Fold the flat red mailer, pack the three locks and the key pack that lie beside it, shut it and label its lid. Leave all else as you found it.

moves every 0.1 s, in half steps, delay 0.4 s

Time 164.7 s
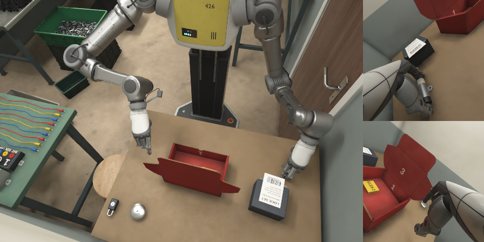C558 R453698350503597476511475404040t512512634i516589635m507547580r489544571e375663438 L595735340500600500546500589076t512492634i525393636m506407635r489457571e600716441

Lt501478497i500507501m500514498r500500497
Lt501479497i500506501m500518497r500500497
Lt500480497i500504500m500519497r500500497
L501496502t500480497i500502500r500499497
L501494502t500480497i500501500r500499497e493502492
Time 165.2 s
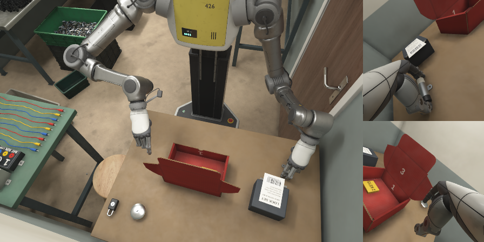C558 R453698350503597476511475404040t512512634i516589635m507547580r489544571e376663438 L596735340500600500546500589069t513486634i525398638m506405635r489457568e600716441

L499490503t500480497m500520497r500499497
L498476501t500481497i500502500m500518497r500499497
L501458502t500481497
L499438503t500481497r500499498
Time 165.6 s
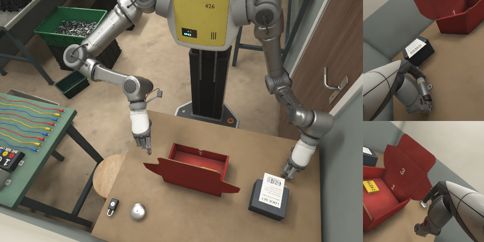C558 R453698350503597476511475404040t512512634i516589635m507547580r489544571e375663438 L596735340500600500546500589066t513486634i525402638m506404635r489456564e600716441

L492424502t500480497m500519497r500498499
L466424502500498500500t500480497
L438432502500494500500t499480497
L415446502500492500500t499480497e454506458
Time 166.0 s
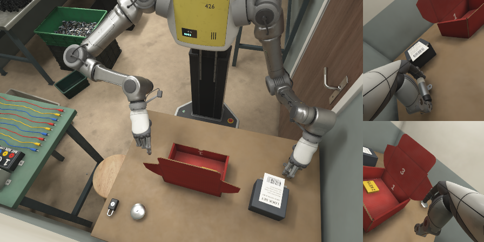C558 R453698350503597476511475404040t512512634i516589635m507547580r489544571e375663438 L596729340500600500546500589066t513486634i525403638m506405635r489455561e600716439

L405460501500492500500t499480497e441508460
L401470499500492500500t499480497
L400474497501492502500t499480497
L400480492501492502500t499480497
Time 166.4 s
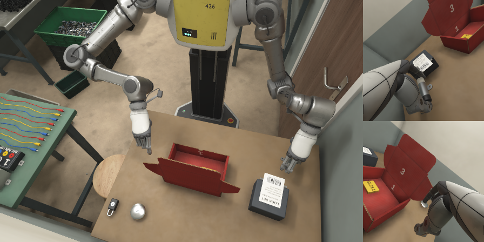C558 R453698350503597476511475404040t512512634i516589635m507547580r489544571e375663438 L586714340500600500543500590066t513486634i525403638m507405635r489453560e600715432

L400486485500494500500t499480497
L399490483500494500500t499480497e466492462
L399492483500494500500t499480497e468490463
L403494486498494501500t499480497e470488465
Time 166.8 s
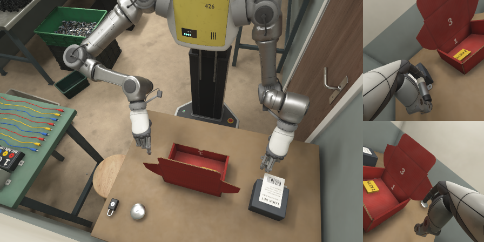C558 R453698350503597476511475404040t512512634i516589635m507547580r489544571e376663438 L565708338500600500537500593066t513486634i525403638m507405635r489453560e587716424

L401494490499494503500t498480497e471488464
L398498498499496503500t498480497e477486465
L401502506500496500500t498480497e473488470
L402506512500496500500t498480497e474486471
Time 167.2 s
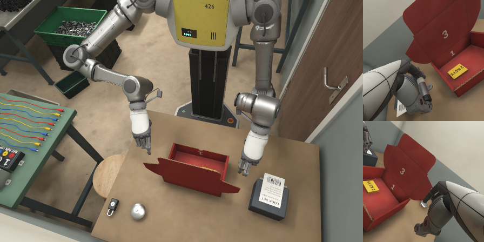C558 R453698350503597476511475404040t512512634i516589635m507547580r489544571e376663438 L542706334500600500532500595066t513486634i525403638m507405635r489453560e578715416

L401508517t498480497e476486472
L405508517499498503500t498480497e482482466
L414506516t498480497e474484471
L434504514t498480497e477486477
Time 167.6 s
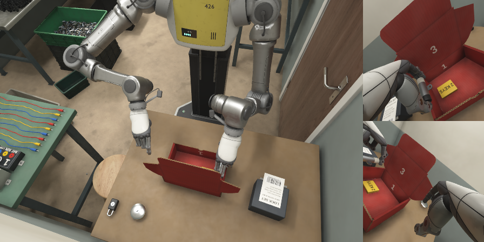C558 R452698350503597476511475404040t512512634i516589635m507547580r489544571e375663438 L520706334501600500528499596066t513486634i525403638m507405635r489453560e572712409

L452502510t498480497e488486477
L477500504t498480497e499490482
Lt497480497e500496493
L504498502t497480497
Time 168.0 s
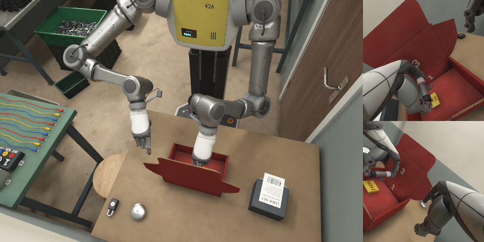C558 R452698350503597476511475404040t512512634i516589635m507547580r489544571e375663438 L500709337500600500527500596066t513486634i525403638m507405635r489453560e567709402

L504498502500498500500t497480497
Lt497480497
Lt497480497
Lt497480497
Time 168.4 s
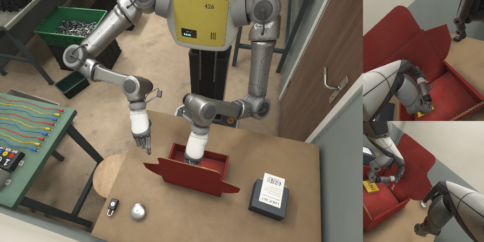C558 R452698350503597476511475404040t512512634i516589635m507547580r489544571e375663438 L495709337500600500527500596066t513486634i525403638m507405635r489453560e565707399

Lt497480497
Lt497480497
L504498502t497480497
Lt497480497
L503498501t497481497
Lt496481497
Lt496480497
